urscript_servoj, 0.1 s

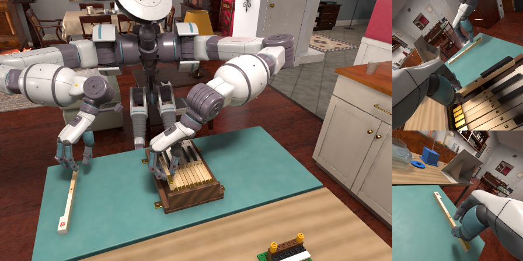R joints 130 57 -96 130 49 -107 117, 676 -264 84, 14 -6 -99, 66 -73 14, 20, tips 21 37 153, 30 78 155, 6 79 155. L joints 138 39 -104 96 113 -46 -34, 786 19 101, 12 -1 -99, -16 99 -3, 7, tips 22 -45 154, 31 -71 156, 6 -72 155. Torso joints 287. Base. Camera 1414 -12 651, -83 16 -54, 18 98 1
servoj([2.2629, 0.9862, -1.6683, 2.2668, 0.8516, -1.8608, 2.0429]) # right
rq_move(211) # right
set_thumb([0.021, 0.037, 0.153]) # right
set_index([0.030, 0.078, 0.155]) # right
set_middle([0.006, 0.079, 0.155]) # right
servoj([2.4125, 0.6736, -1.8162, 1.6792, 1.9802, -0.7964, -0.5944]) # left
rq_move(241) # left
set_thumb([0.022, -0.045, 0.154]) # left
set_index([0.031, -0.071, 0.156]) # left
set_middle([0.006, -0.072, 0.155]) # left
set_torso([0.287])
set_base([0.000, 0.000, 0.0000])

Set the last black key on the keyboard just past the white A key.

servoj([2.3185, 0.9380, -1.7224, 2.1932, 1.0114, -1.9590, 2.2194]) # right
set_thumb([0.022, 0.037, 0.154]) # right
servoj([2.4143, 0.6750, -1.8154, 1.6810, 1.9807, -0.7970, -0.5935]) # left
rq_move(255) # left
set_thumb([0.023, -0.065, 0.148]) # left
set_index([0.030, -0.059, 0.152]) # left
set_middle([0.006, -0.066, 0.152]) # left
set_base([0.000, 0.000, 0.0001])
